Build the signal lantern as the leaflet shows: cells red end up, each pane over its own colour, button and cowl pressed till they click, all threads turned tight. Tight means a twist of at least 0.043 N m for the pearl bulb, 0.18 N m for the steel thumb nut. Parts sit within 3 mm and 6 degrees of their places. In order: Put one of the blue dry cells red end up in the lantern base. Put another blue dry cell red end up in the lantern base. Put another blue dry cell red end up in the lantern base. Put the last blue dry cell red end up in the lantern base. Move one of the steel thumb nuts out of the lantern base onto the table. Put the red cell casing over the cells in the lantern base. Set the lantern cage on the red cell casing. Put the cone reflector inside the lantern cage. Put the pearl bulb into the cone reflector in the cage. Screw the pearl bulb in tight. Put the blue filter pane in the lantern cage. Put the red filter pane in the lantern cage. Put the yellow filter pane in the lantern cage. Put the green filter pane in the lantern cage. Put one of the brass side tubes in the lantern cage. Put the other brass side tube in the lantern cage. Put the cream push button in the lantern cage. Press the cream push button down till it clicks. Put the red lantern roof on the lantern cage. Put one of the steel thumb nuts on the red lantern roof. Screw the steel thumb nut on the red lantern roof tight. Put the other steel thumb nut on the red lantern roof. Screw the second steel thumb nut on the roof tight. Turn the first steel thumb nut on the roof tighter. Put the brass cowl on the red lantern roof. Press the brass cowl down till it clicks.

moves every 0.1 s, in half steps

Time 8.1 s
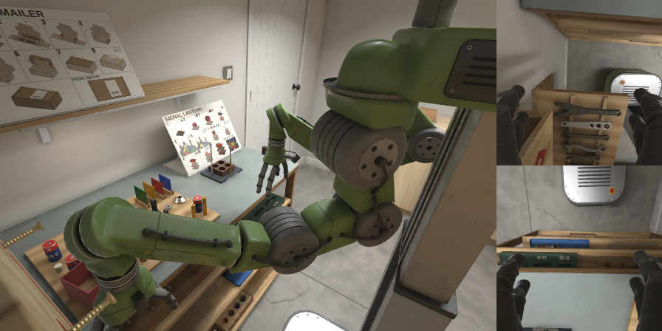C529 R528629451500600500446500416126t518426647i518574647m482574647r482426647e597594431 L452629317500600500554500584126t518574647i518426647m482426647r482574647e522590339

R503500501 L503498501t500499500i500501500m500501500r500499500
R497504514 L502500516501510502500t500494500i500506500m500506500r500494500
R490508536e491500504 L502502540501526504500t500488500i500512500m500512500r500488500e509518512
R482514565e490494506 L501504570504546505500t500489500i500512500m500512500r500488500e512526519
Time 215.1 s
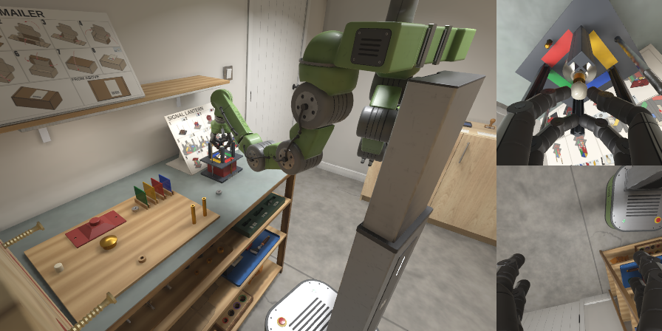C529 R660638528500600500424500435126t518426647i518574647m482574647r482426647e620596465 L473623526493593537402500482018t519516647i518482647m482493644r482508644e517599447

L500498497500498500500t500502500i500498500m500498500r500502500
L500490497500494500500t500502500i500498500m500497500r500503500
L500480497500490500500t500505500i500495500m500492501r500508501
L499474498500476500500t500504500i500497500m500490502r500509502
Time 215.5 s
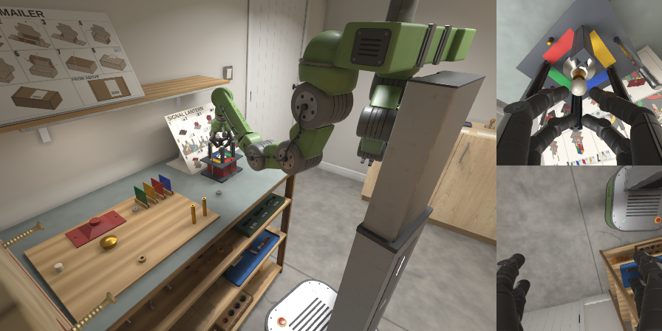C529 R659638528500600500424500435126t518426647i518574647m482574647r482426647e620596465 L472621526491593536403500477025t519520647i518479647m482488644r482512644e517598447

L498474497500456500500m500490502r500509502
L496480495500430500500m500493502r500507502
L495488494500408500500
L495494494500396500500
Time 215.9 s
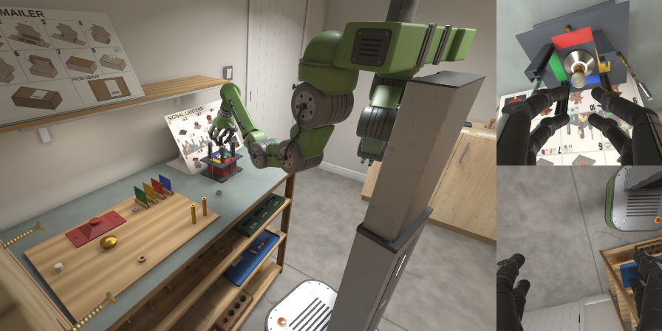C529 R660638528500600500424500435126t518426647i518574647m482574647r482426647e620596465 L471618525474593527428500431028t519522647i518478647m482480646r482520646e520598449

L494496492500394500500m500499500
L497502490500394500500m500499500
L497506490500398500500
L500516490500414500500
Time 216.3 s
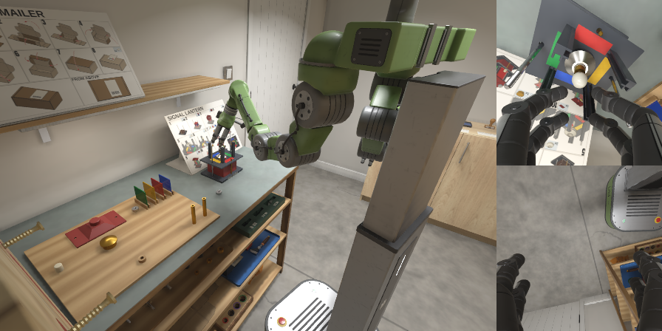C529 R660638528500600500424500435126t518426647i518574647m482574647r482426647e620596465 L469619523463593503493500400028t519522647i518478647m482479646r482521646e523594457

L501520492500436500500
L500522493500462500500
L501520494500482500500
L501514494500494500500i500500499
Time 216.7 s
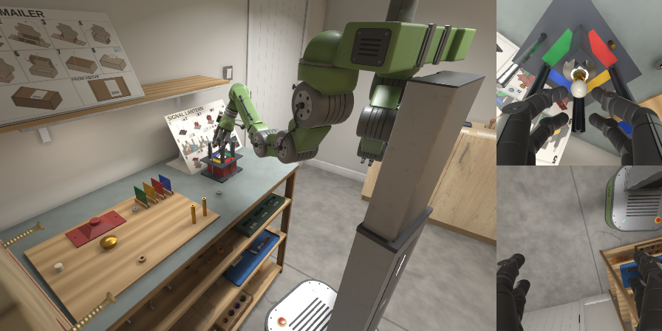C529 R660638528500600500424500435126t518426647i518574647m482574647r482426647e620596465 L470623522463593493518500402028t519522647i518478647m482479646r482521646e522593460

L500506497
hold
hold
L502498499t500496499i500502500m500502500r500498500
L502496499t500494499i500504500m500504500r500496500
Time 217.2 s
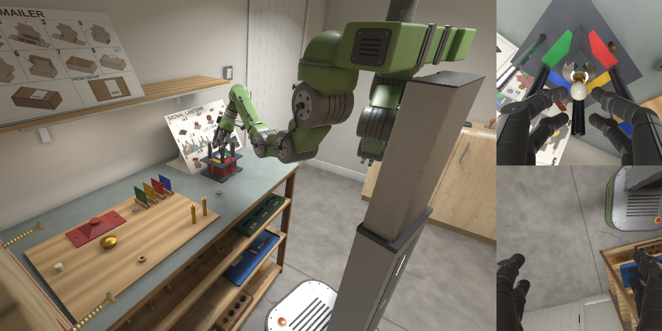C529 R660638528500600500424500435126t518426647i518574647m482574647r482426647e620596465 L470624522463593493518500402026t519521647i518479646m482479646r482521646e522593460

L502496499500504500500
L500498500500510500500t500496500i500504500m500504500r500496500
L500500500501524502500t500501500i500504500m500504500r500496500
L500500500501540502500i500504500m500504500
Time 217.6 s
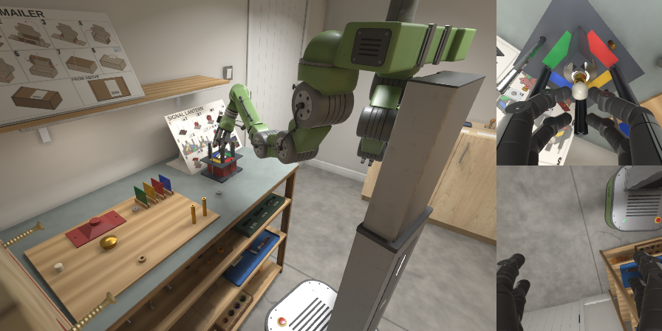C529 R660638528500600500424500435126t518426647i518574647m482574647r482426647e620596465 L470623522463593496510500400018t519517647i518483646m482484646r482516646e523594459

L500500503500568500500t500494498i500507498m500507498r500493498
L502500506500594500500t500488496i500515494m500514494r500486494
L504498505500608500500t500483493i500521489m500519490r500480490
L504500505500610500500i500521490m500515492r500485492
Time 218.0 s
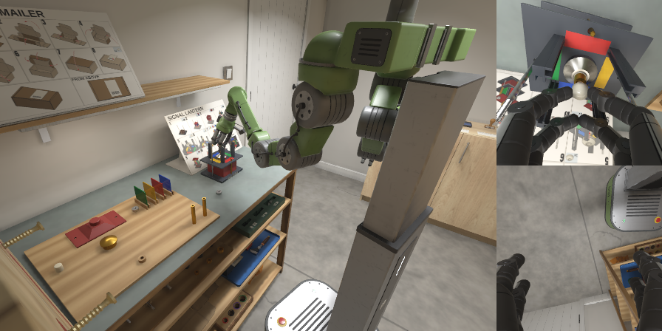C529 R660638528500600500424500435126t518426647i518574647m482574647r482426647e620596465 L470623524467593518452500412015t519516646i518485646m482494643r482506643e523599452

L506500505500610500500t500484493i500522490m500512494r500488494
L508498504500606500500
L507498502500588500500
Re500502500 L506500501501566502500t499485494e483486491
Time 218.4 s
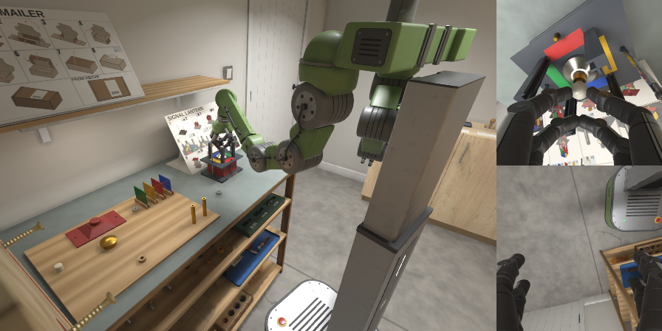C529 R659638528500600500424500435126t518426647i518574647m482574647r482426647e620596465 L472623526488593535406500466014t519515646i518485646m482494642r482505642e519600447

L504500499501536502500
L502498499501514502500
Lt500487495i500519492m500509497r500491497
Lt500489496i500517493m500506498r500494498
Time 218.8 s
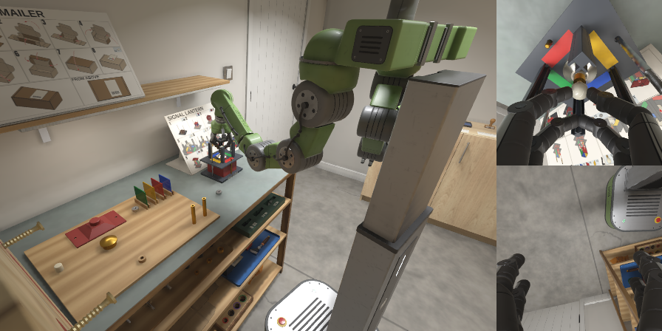C529 R660638528500600500424500435126t518426647i518574647m482574647r482426647e620596465 L473623526493593537402500482015t519515646i518485646m482494643r482506643e518598446

Lt500493497i500510496m500502499r500498499
Lt500498499i500504499m500501499r500499499
Lt500501500i500499500m500500499r500500499
L502500499500498500500m500499500r500501500
L502498499t500502500i500499500m500499500r500501500
L500490497500496500500t500502500i500498500m500498500r500502500
L499480498500490500500t500504500i500496500m500496500r500504500
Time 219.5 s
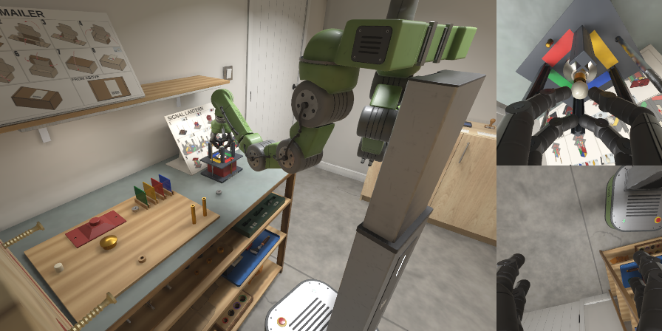C529 R659638528500600500424500435126t518426647i518574647m482574647r482426647e620596465 L473623526493593537402500481020t519518646i518483646m482492643r482508643e518598447

L498474497500474500500t500503500m500493501r500507501
L498474497500456500500m500491502r500509502
L496480495500430500500m500492503r500509503
L495486494500408500500m500493502r500507502
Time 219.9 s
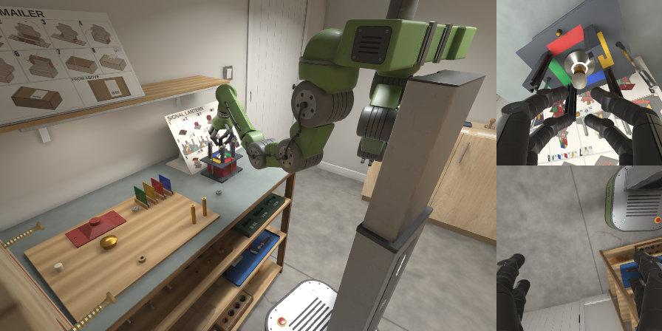C529 R660638528500600500424500435126t518426647i518574647m482574647r482426647e620596465 L471618526482593533412500452026t519521646i518479646m482484645r482516645e519597448

L494494492500398500500m500495502r500505502
L495498491500394500500
L497504490500394500500
L498506491500398500500
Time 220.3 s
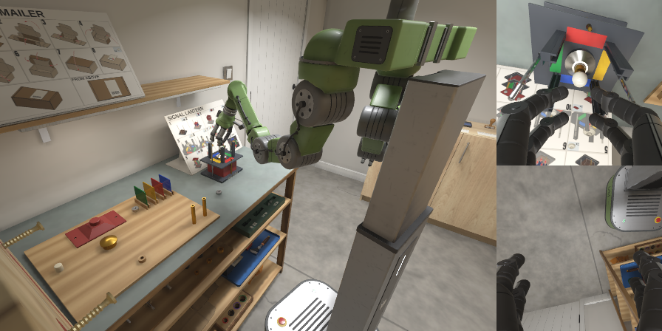C529 R660638528500600500424500435126t518426647i518574647m482574647r482426647e620596465 L470618524465593512468500405026t519521646i518479646m482479647r482521647e523595455

L498514491500414500500
L500520493501436502500
L501524492500462500500
L501520494500482500500
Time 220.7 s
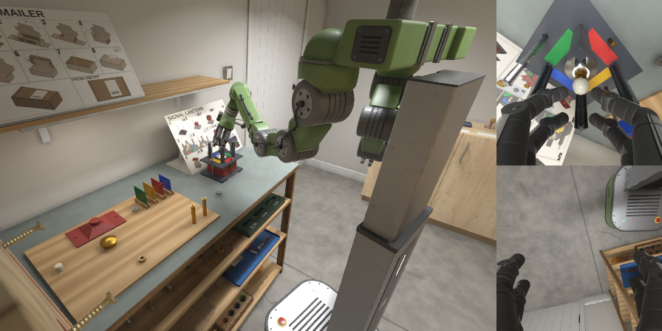C529 R660638529500600500424500435126t518426647i518574647m482574647r482426647e620596465 L470622522463593494515500401026t519521646i518479646m482479647r482521647e523592460

L501512494500494500500
L500504497i500499500
hold
hold
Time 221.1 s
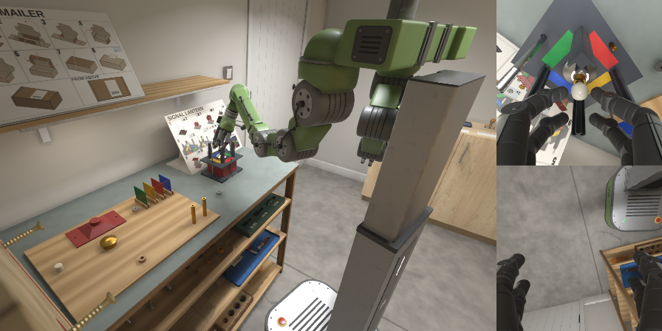C529 R660638528500600500424500435126t518426647i518574647m482574647r482426647e620596465 L470624522463593493518500402026t519521646i518479646m482479647r482521647e523592460

Lt500498500i500502500m500503500r500497500
Lt500495500i500504500m500505500r500495500
L500498497500504500500r500495500
L500498497500510500500t500496500i500504500m500505500r500495500
L499498498500524500500t500501500i500504500m500504500r500496500
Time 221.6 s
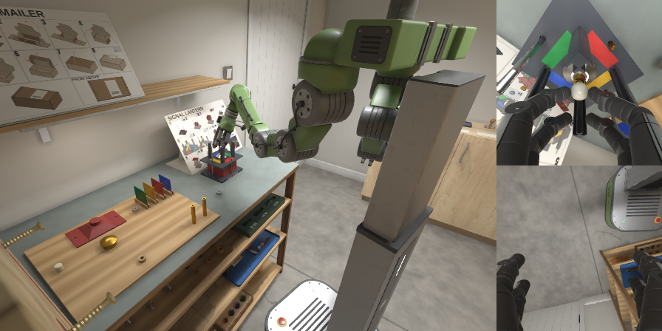C529 R660638528500600500424500435126t518426647i518574647m482574647r482426647e620596465 L470624522463593495513500401019t519517647i518482647m482484647r482515647e523593460

L500498500500540500500t500499500i500501500m500501500r500499500
L501500504500570500500t500493497i500509496m500509496r500491496
L502500506500594500500t500487495i500516493m500515493r500485493
L504500505502608499500t500490496i500513495m500511495r500488495
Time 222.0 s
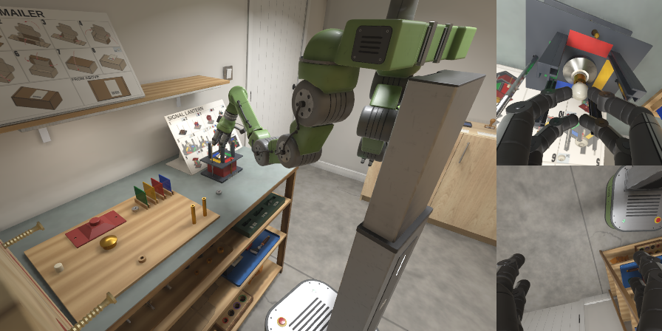C529 R660638528500600500424500435126t518426647i518574647m482574647r482426647e620596465 L470624524466593514461500408016t519516646i518484646m482494643r482506643e523598454

L504498505502610499500t500489496i500514495m500508497r500492497
L506498505500610500500t500488495i500516493m500508496r500492496
L508498504501606502500t500487495i500519492m500510495r500490495
L508498501500588500500t500485494i500521491m500512494r500488494
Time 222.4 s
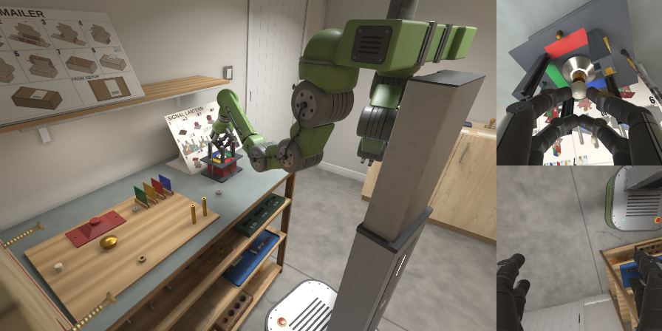C529 R659638528500600500424500435126t518426647i518574647m482574647r482426647e620596465 L472623526485593534408500460014t519514646i518484646m482494643r482506643e520600447

L507500500500566500500t499487494
L504500499501536502500t499489495i500519492m500510495r500490495
Lt500490496i500517493m500507497r500493497
Lt500495498i500510496m500501500r500499500
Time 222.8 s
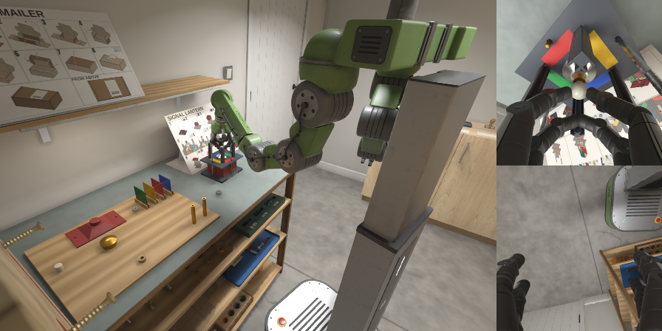C529 R660638528500600500424500435126t518426647i518574647m482574647r482426647e620596465 L473624526493593537402500482015t518515646i518484646m482494643r482506643e518599446

L500500497500500500500t500496498i500509496m500500501r500501500
Li500509497
L499500498m500501499r500499499
Lt500496499i500507498m500501499r500499500
Lt500499500i500502499
Lt500501500i500499500m500499500r500501500
Lt500501500m500498501
L502498499500498500500t500502500i500499500m500497501r500502500
L502490499500496500500t500503500i500498500m500497500r500503500
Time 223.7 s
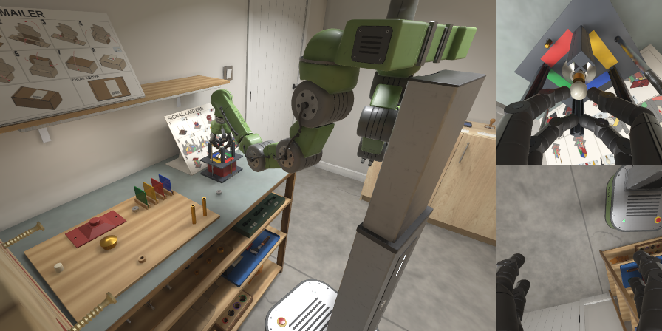C529 R660638528500600500424500435126t518426647i518574647m482574647r482426647e620596465 L473624526493593537402500481019t518517646i518482646m482491644r482508643e518599447

L500480497500490500500t500504500i500497500m500496500r500504501
L498472497500476500500m500493501r500507501
L498472497500456500500m500491502r500509502
L496480495500430500500m500492502r500508502
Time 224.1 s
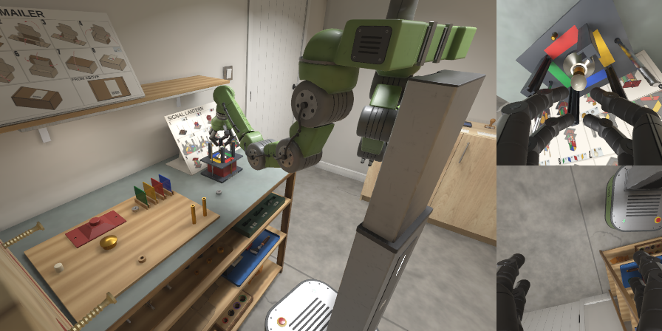C529 R659638528500600500424500435126t518426647i518574647m482574647r482426647e620596465 L472619526487593535406500465026t518521646i518479646m482485645r482515644e518598448

L495488494500408500500t500501501m500494502r500506502
L494494492500396500500
L495496491500394500500r500502501
L497502490500394500500m500499500
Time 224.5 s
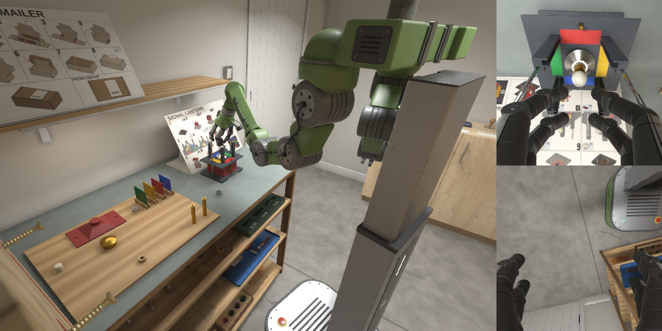C529 R660638528500600500424500435126t518426647i518574647m482574647r482426647e620596465 L470618524468593519451500413027t518522647i518479646m482479647r482520646e522597453

L498508491500398500500r500501500
L498514491500414500500
L501518492500436500500
L501522492500462500500
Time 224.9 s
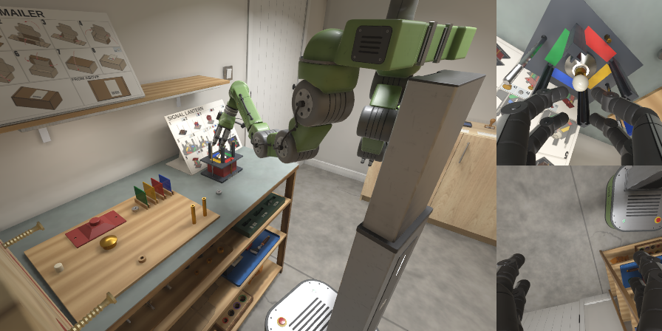C529 R660638529500600500424500435126t518426647i518574647m482574647r482426647e620596465 L470621522463593496510500400027t518522647i518479646m482479647r482521646e522592460

L501522494501482502500
hold
L500504497500498500500i500499501
hold
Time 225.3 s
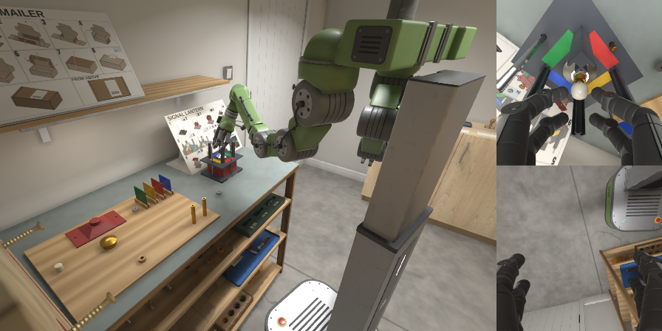C529 R660638528500600500424500435126t518426647i518574647m482574647r482426647e620596465 L470624522463593493518500402027t518522647i518479646m482479646r482521646e523593460

hold
L499498498500502500500t500497500i500503500m500503500r500498500
Lt500494500i500506500m500505500r500495500
L500498497500504500500
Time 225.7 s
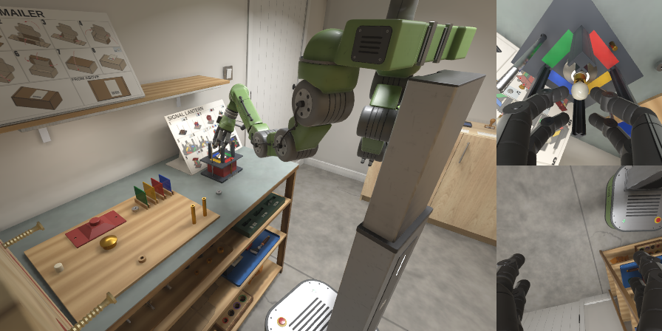C529 R660638528500600500424500435126t518426647i518574647m482574647r482426647e620596465 L470624522463593493518500402023t518519647i518481647m482481647r482520646e522593460

L502498499500510500500t500494500i500506500m500505500r500495500
L500498500500524500500t500498499i500502499m500501500r500499500
L501500502500540500500t500493497i500511496m500509497r500492497
L502500503500570500500t500487494i500519492m500516493r500484493
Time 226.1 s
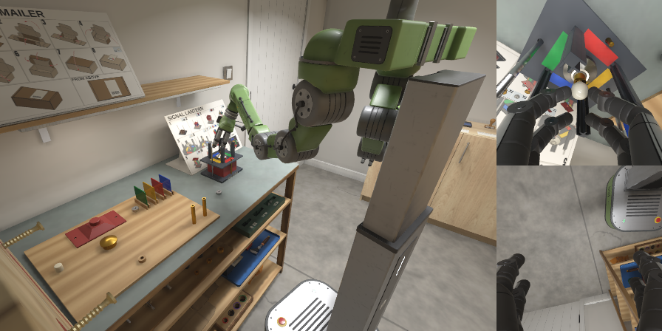C529 R660638528500600500424500435126t518426647i518574647m482574647r482426647e620596465 L470624523463593499502500400017t518517647i518483647m482485646r482515646e523595458

L502500506500594500500t500484493i500523490m500520491r500480491
L504498505502608499500t500484493i500522490
L505500504502610499500t500483493i500523490
L506500505500610500500i500522490r500490495
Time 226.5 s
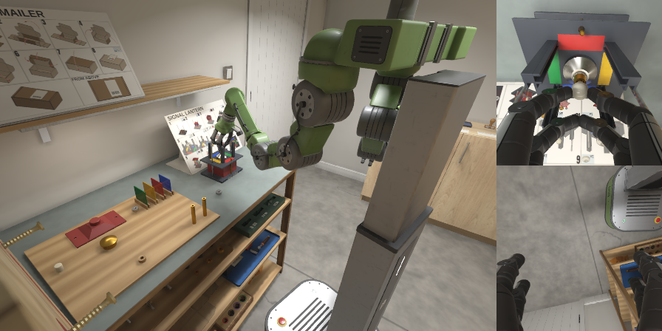C529 R660638528500600500424500435126t518426647i518574647m482574647r482426647e620596465 L471624525472593524435500424015t518516646i518485647m482495642r482506642e522600450

L508498504500606500500t500484494m500510496r500490496
L507498502500588500500t500485494i500521491m500509496r500491496
L506500501501566502500
L504500499501538502500t500488495i500519492m500507497r500493497
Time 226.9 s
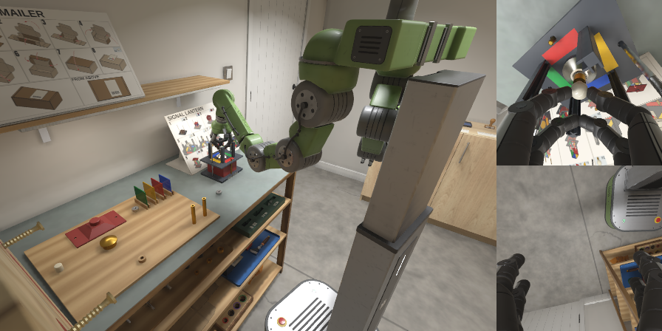C529 R659638528500600500424500435126t518426647i518574647m482574647r482426647e620596465 L472624526492593536403500476015t519515646i518484647m482495643r482506643e518599447

Lt500489496i500517493m500505498r500495498
Li500516493m500504498r500496498
Lt500490496i500515494
Li500514494m500503499r500497499
Lm500502499r500498499
Lt500491496
Li500514495
hold
Lt500489496i500516494m500504498r500495498
Lt500488495i500517493m500506497r500494497
hold
Lt500494498i500509497m500503499r500497499
Lt500501500i500500501m500500501r500501500
Li500499500m500499500
Lt500502500i500498500m500498500r500502500
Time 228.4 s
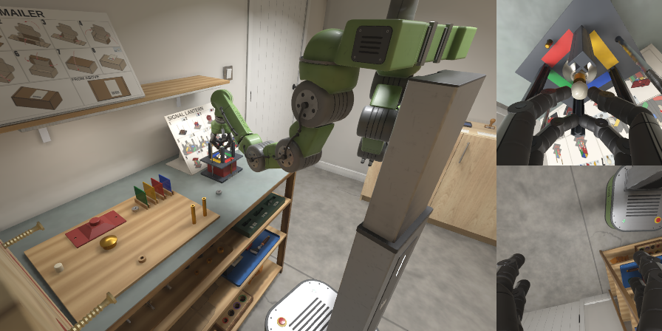C529 R660638528500600500424500435126t518426647i518574647m482574647r482426647e620596465 L473624526493593537402500482018t519517647i518483647m482493644r482508643e517599447

L500496500500496500500t500502500i500498499m500497500r500502500
L499486498500494500500t500503500i500497500m500497500r500503500
L499476498500482500500t500504500i500496500m500491502r500508502
L499472496500468500500i500497500m500490502r500510503
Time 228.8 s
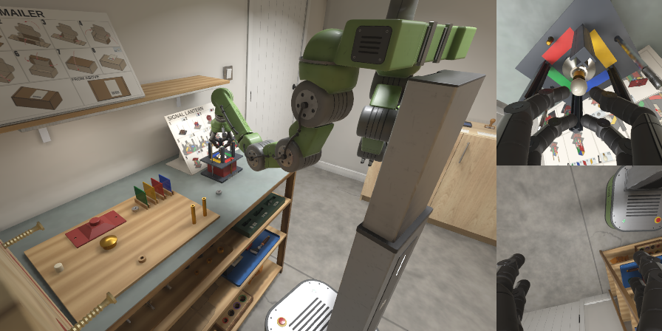C529 R659638528500600500424500435126t518426647i518574647m482574647r482426647e620596465 L472622526491593536403500476024t519520647i518480647m482489644r482511643e517599448

L498476497500444500500t500501500m500491503r500509503
L495484494500418500500m500494502r500506502
L495490494500400500500m500496501r500504501
L494496492500394500500
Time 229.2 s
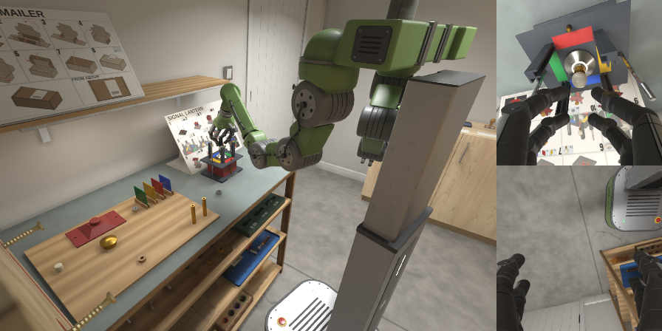C529 R660638528500600500424500435126t518426647i518574647m482574647r482426647e620596465 L471618525475593527428500431027t519521647i518478647m482480646r482520646e521598451

L495500491500394500500
L497504490498394501500
L499510488498404501500
L500516490501424502500
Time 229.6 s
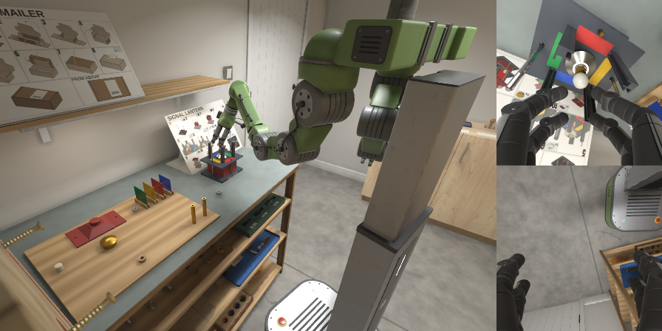C529 R660638528500600500424500435126t518426647i518574647m482574647r482426647e620596465 L470619523463593502493500400027t519521647i518478647m482479646r482521647e523594458

L500522493501450502500
L501522494500474500500
L502518496500488500500
hold
